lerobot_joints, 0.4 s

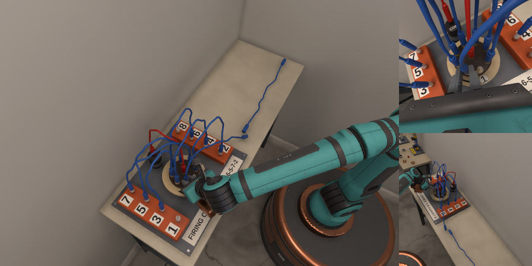R joints -24 2 109 -44 57 -96, 713 153 107, 51 -41 -76, -62 -78 0, 16. Camera 625 523 1014, 8 -53 -84, -98 -17 2
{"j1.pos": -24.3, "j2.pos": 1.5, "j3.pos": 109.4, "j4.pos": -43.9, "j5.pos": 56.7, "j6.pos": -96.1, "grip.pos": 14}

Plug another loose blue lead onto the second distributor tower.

{"j1.pos": -23.9, "j2.pos": 2.3, "j3.pos": 110.2, "j4.pos": -43.9, "j5.pos": 55.8, "j6.pos": -95.6, "grip.pos": 0}
